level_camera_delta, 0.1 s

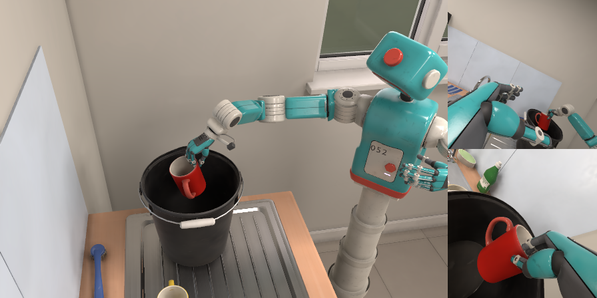R -63 732 862, -5 100 -3, -93 -6 -36, 0, tips 11 28 81, 14 37 83, 3 34 82, -8 38 79, -18 47 72. L 397 546 656, -70 4 71, 71 19 68, 63, tips 10 8 81, 14 -69 82, 3 -70 83, -8 -70 80, -19 -69 68. Camera 1938, 1 62 79, 100 -1 0

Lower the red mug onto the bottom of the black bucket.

R502551494504502491501t501528480i498477486m500489493r500498499l500499500 L500500500500500500500
